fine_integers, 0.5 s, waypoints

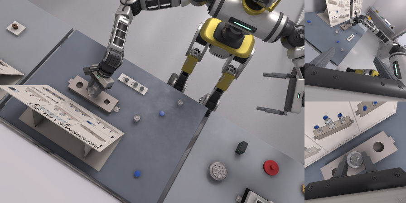R 581 -457 51, 52 -23 -82, -42 -91 0, 38. L 392 150 340, 8 -89 -45, -89 -26 36, 110. Base. Camera 920 -131 1088, -38 -6 -92, -43 89 12
58063,-45729,5056,28200,-6141,8762,3833,39194,15042,33996,18339,-10757,7635,11000,0,0,0

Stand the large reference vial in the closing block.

58025,-45746,4983,28204,-6150,8755,5432,39187,15054,33994,18337,-10756,7635,11000,0,-1,0
